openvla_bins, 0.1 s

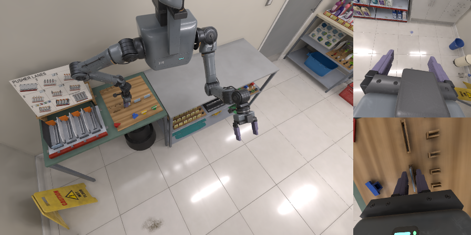R -454 -116 1407, -25 58 77, -51 -76 40, 24. L 371 93 828, 23 96 18, -94 27 -20, 94. Base. Camera 2075, 4 -50 -87

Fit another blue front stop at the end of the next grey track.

128 128 128 128 128 128 0 128 128 128 128 128 128 255 128 128 128
